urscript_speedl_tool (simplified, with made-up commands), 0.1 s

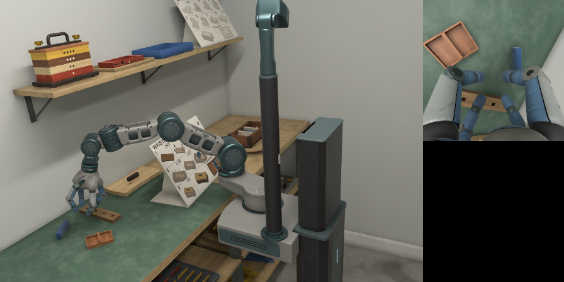R -551 716 1310, -29 96 0, -58 -17 80, 51, tips 0 -35 157, 35 0 157, 0 35 157, -35 0 158. Base. Camera 817, -3 35 94, 100 9 0

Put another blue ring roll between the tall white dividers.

speedl(in_tool([0.135, 0.104, 0.096, -0.06, 0.10, -0.30]), a=5)
rq_move(174)
set_thumb([0.000, 0.000, 0.000])
set_index([0.000, 0.000, 0.000])
set_middle([0.000, 0.000, 0.000])
set_ring([0.000, 0.000, 0.000])
set_base([0.000, 0.000, 0.00])
